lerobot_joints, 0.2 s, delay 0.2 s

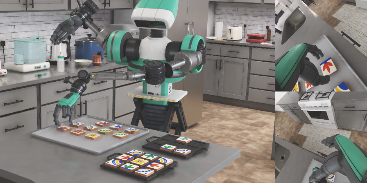R joints 21 122 20 129 -88 83 -24, 415 -318 420, 77 23 -59, 4 -95 -31, 96, tips 15 -12 123, 21 106 124, 4 106 125, -13 107 122, -28 104 102. L joints 79 -19 -87 49 43 -65 59, 531 -239 47, 1 0 -100, -96 29 -1, 58, tips 15 -10 124, 24 -83 125, 6 -83 125, -10 -41 66, -21 -39 59. Torso joints 324. Base. Camera 2230 836 632, -90 -38 -21, -39 92 3
{"right_j1.pos": 21.2, "right_j2.pos": 122.0, "right_j3.pos": 19.6, "right_j4.pos": 129.0, "right_j5.pos": -87.8, "right_j6.pos": 82.9, "right_j7.pos": -24.1, "right_grip.pos": 100, "right_thumb_x.pos": 15.0, "right_thumb_y.pos": -12.0, "right_thumb_z.pos": 123.1, "right_index_x.pos": 21.1, "right_index_y.pos": 105.6, "right_index_z.pos": 124.2, "right_middle_x.pos": 3.9, "right_middle_y.pos": 106.3, "right_middle_z.pos": 125.3, "right_ring_x.pos": -12.5, "right_ring_y.pos": 106.7, "right_ring_z.pos": 121.6, "right_little_x.pos": -28.1, "right_little_y.pos": 104.4, "right_little_z.pos": 102.2, "left_j1.pos": 78.7, "left_j2.pos": -18.9, "left_j3.pos": -87.3, "left_j4.pos": 48.9, "left_j5.pos": 43.2, "left_j6.pos": -64.5, "left_j7.pos": 59.3, "left_grip.pos": 60, "left_thumb_x.pos": 15.1, "left_thumb_y.pos": -10.3, "left_thumb_z.pos": 124.3, "left_index_x.pos": 23.7, "left_index_y.pos": -83.1, "left_index_z.pos": 125.4, "left_middle_x.pos": 6.3, "left_middle_y.pos": -83.5, "left_middle_z.pos": 125.5, "left_ring_x.pos": -9.9, "left_ring_y.pos": -40.6, "left_ring_z.pos": 66.2, "left_little_x.pos": -21.5, "left_little_y.pos": -38.8, "left_little_z.pos": 59.4, "t1.pos": 324.2, "forward.pos": 0.0, "left.pos": 0.0, "turn_left.pos": 0.0}

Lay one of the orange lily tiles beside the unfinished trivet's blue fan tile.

{"right_j1.pos": 21.1, "right_j2.pos": 122.0, "right_j3.pos": 19.6, "right_j4.pos": 129.0, "right_j5.pos": -87.7, "right_j6.pos": 82.9, "right_j7.pos": -24.1, "right_grip.pos": 100, "right_thumb_x.pos": 14.9, "right_thumb_y.pos": -12.0, "right_thumb_z.pos": 123.1, "right_index_x.pos": 21.1, "right_index_y.pos": 105.6, "right_index_z.pos": 124.2, "right_middle_x.pos": 3.9, "right_middle_y.pos": 106.3, "right_middle_z.pos": 125.3, "right_ring_x.pos": -12.6, "right_ring_y.pos": 106.7, "right_ring_z.pos": 121.6, "right_little_x.pos": -28.1, "right_little_y.pos": 104.3, "right_little_z.pos": 102.2, "left_j1.pos": 77.2, "left_j2.pos": -21.3, "left_j3.pos": -88.3, "left_j4.pos": 45.2, "left_j5.pos": 41.5, "left_j6.pos": -63.9, "left_j7.pos": 61.7, "left_grip.pos": 61, "left_thumb_x.pos": 15.1, "left_thumb_y.pos": -10.4, "left_thumb_z.pos": 124.3, "left_index_x.pos": 23.7, "left_index_y.pos": -83.7, "left_index_z.pos": 125.4, "left_middle_x.pos": 6.2, "left_middle_y.pos": -83.9, "left_middle_z.pos": 125.5, "left_ring_x.pos": -10.0, "left_ring_y.pos": -40.6, "left_ring_z.pos": 66.4, "left_little_x.pos": -21.2, "left_little_y.pos": -38.8, "left_little_z.pos": 59.5, "t1.pos": 324.2, "forward.pos": 0.0, "left.pos": -0.2, "turn_left.pos": 0.0}
